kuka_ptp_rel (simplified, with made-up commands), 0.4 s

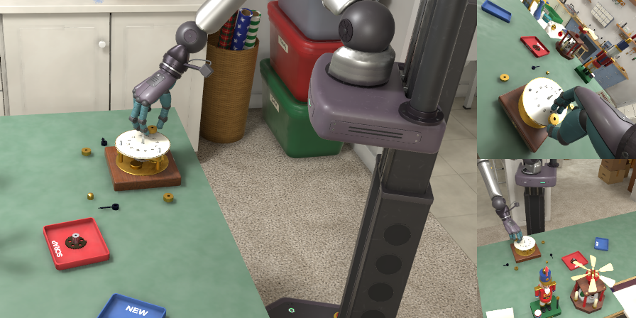R joints 58 71 47 104 143 -11 130, 515 -57 99, 0 0 -100, 71 71 0, 29, tips 15 25 124, 24 69 125, 6 69 125, -10 41 64, -22 40 58. Torso joints 847. Base. Camera 260 1416 977, 2 -84 -54, -99 -9 11

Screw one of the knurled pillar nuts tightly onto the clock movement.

PTP_REL {A1 -3.90, A2 13.12, A3 13.73, A4 -19.49, A5 -4.23, A6 -42.57, A7 -38.27}
GRIP(29.2)
SET_ring({ring_x 0.1, ring_y 0.3, ring_z 1.6})
SET_little({little_x 0.2, little_y -0.1, little_z 1.5})
